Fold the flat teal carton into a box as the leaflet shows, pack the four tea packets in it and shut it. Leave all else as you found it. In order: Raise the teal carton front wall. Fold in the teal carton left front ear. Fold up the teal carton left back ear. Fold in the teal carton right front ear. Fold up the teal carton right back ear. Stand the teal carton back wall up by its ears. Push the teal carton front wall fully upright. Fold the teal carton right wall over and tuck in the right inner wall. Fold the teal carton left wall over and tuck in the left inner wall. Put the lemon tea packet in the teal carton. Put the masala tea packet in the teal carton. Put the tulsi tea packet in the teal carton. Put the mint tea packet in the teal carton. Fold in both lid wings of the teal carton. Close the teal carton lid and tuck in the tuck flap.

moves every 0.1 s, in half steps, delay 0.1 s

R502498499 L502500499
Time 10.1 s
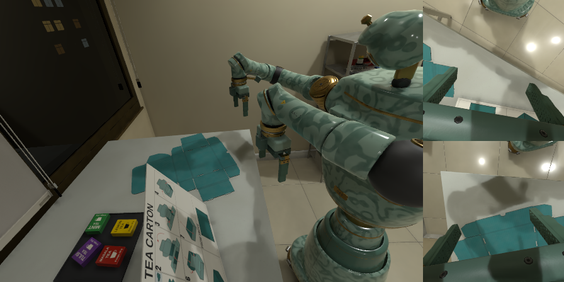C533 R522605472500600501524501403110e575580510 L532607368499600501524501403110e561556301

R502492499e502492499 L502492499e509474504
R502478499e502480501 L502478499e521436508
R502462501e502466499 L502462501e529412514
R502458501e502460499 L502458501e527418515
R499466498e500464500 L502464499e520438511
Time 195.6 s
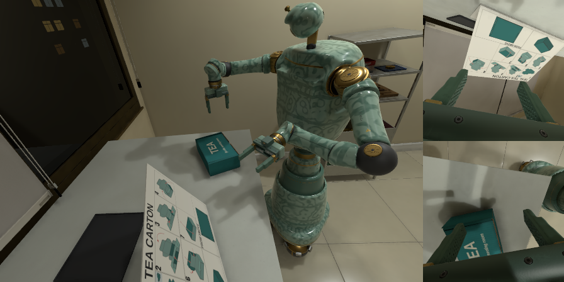C533 R495613498500600500595500531092e512577565 L516618387418516446555502417080e600599357

hold
hold
hold
hold
hold
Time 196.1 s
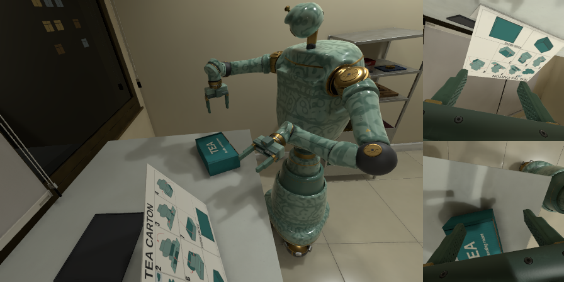C533 R495613498500600500595500531092e512577565 L516618388418516446555502417080e600599357

hold
hold
hold
hold
hold
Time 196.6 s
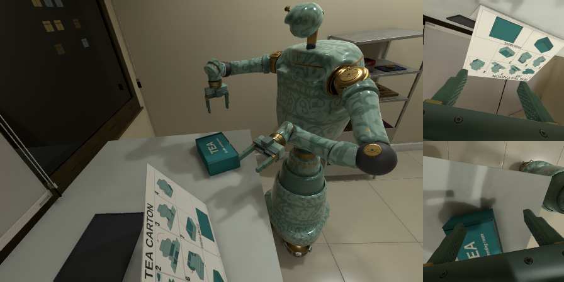C533 R495613498500600500595500531092e512577565 L516618388418516446555502417080e600599357

hold
hold
hold
hold
hold
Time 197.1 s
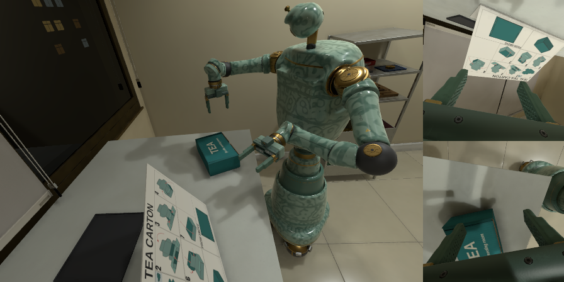C533 R495613498500600500595500531092e512577565 L516618388418516446555502417080e600599357

done
